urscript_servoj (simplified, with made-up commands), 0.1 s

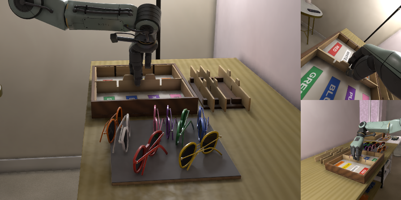R joints 15 25 63 40 -97 -100, 594 0 55, -1 7 -100, 6 100 7, 10, tips 20 42 149, 30 71 151, 8 71 150, -14 52 68. Torso joints 741. Base. Camera 426 -1301 467, 15 93 -35, 99 -16 0
servoj([0.2599, 0.4385, 1.0998, 0.7032, -1.6885, -1.7372])
rq_move(232)
set_thumb([0.020, 0.042, 0.149])
set_index([0.030, 0.071, 0.151])
set_middle([0.008, 0.071, 0.150])
set_ring([-0.014, 0.052, 0.068])
set_torso([0.741])
set_base([0.000, 0.000, 0.0000])

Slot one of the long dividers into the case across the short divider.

rq_move(224)
set_thumb([0.020, 0.039, 0.149])
set_index([0.031, 0.073, 0.150])
set_middle([0.008, 0.073, 0.150])
set_ring([-0.014, 0.051, 0.074])
